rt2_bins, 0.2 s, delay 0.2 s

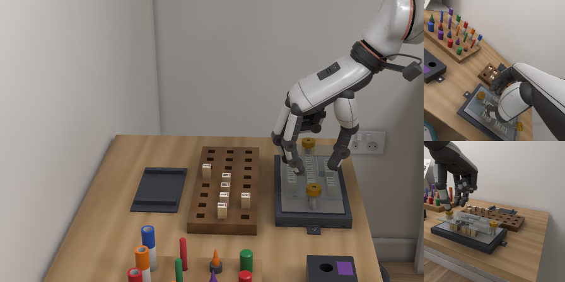R 331 -319 106, 1 -1 -100, 97 -25 1, 42, tips 21 35 176, 34 98 178, 9 98 178, -14 58 93, -31 56 84. Base. Camera 781 586 642, -25 -86 -44, -96 28 -2

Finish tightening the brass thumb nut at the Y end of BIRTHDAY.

0 116 96 128 128 129 113 176 128 128 128 128 128 128 128 128 128 128 128 128 128 128 128 128 128 128
